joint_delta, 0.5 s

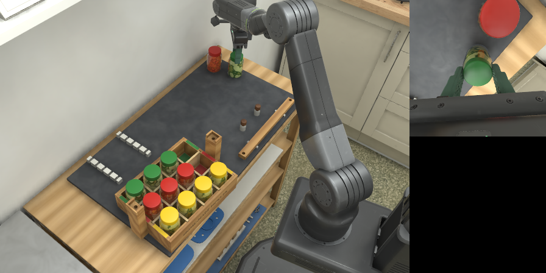R joints 39 54 52 0 74 -68, 525 -464 104, 0 0 -100, 48 -88 0, 47. Torso joints 426. Base. Camera 158 679 1056, 25 -59 -77, -91 -42 3

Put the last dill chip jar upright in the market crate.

R497464469500567503490 B500500500
